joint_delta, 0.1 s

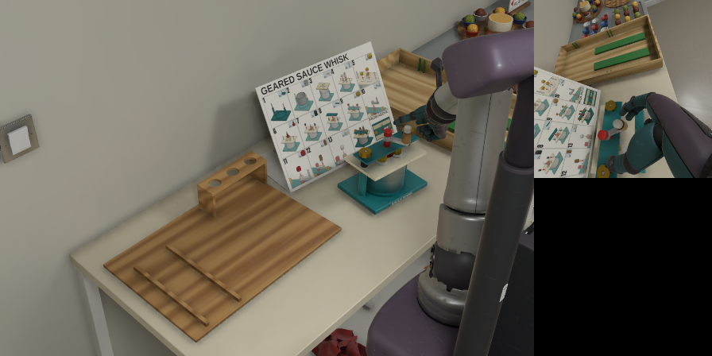R joints 54 21 4 110 26 8 55, 454 -387 246, 79 9 -61, -23 -87 -43, 67, tips 15 6 125, 24 88 126, 7 87 126, -10 40 66, -22 40 59. Torso joints 720. Base. Camera -365 906 1248, 57 -55 -62, -70 -71 -1

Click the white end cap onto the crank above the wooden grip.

R564500573531571457521500t500500500i500500500m500500500r500500499l501500499 B500500500
